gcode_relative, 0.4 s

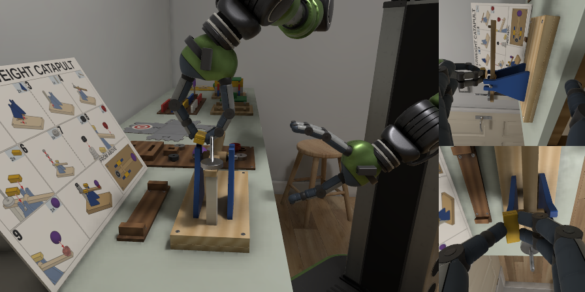R 580 -44 920, 13 -1 -99, -76 64 -11, 9, tips 0 -13 143, 12 13 146, -12 13 146. L 394 8 838, 76 -64 -4, -3 2 -100, 126, tips 0 75 145, 12 -74 147, -12 -74 147. Base. Camera 868 399 1069, -56 -77 -31, -81 59 0

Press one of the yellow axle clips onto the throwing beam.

T1 G91 G1 X2.2 Y-0.1 Z-3.5 A0.2 B-0.1 C0.2 S0.0
T1 M100 (thumb) 0.0 0.0 1.0
T1 M100 (middle) 0.0 -1.1 -1.0
